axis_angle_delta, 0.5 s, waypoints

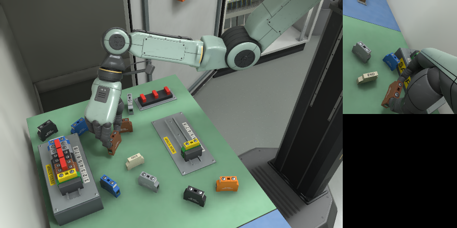R 716 -116 89, 0 -1 -100, 74 67 0, 21, tips 19 28 148, 20 85 150, 8 52 84, -13 49 74. Base. Camera 867 487 794, -34 -61 -72, -87 49 0

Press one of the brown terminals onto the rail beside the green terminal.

position: -7.0 3.3 2.9; rotation: 0.00 -0.01 -1.00 16.9; gripper: 0.7; thumb: 0.3 2.7 -0.7; index: 0.4 -2.7 -0.8; middle: 0.0 0.0 -0.7; ring: 0.0 0.1 -0.5
